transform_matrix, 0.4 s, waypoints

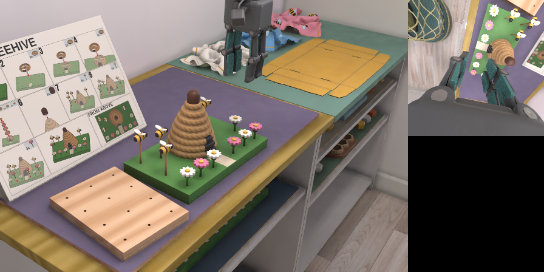R 600 -208 1024, 0 -2 -100, 96 -28 1, 39. Camera 350 752 1414, 28 -83 -49, -94 -35 5
matrix: 0.285 0.959 0.004 0.600 0.959 -0.285 -0.016 -0.208 -0.014 0.008 -1.000 1.024; gripper: 0.039

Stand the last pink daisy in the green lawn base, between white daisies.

done
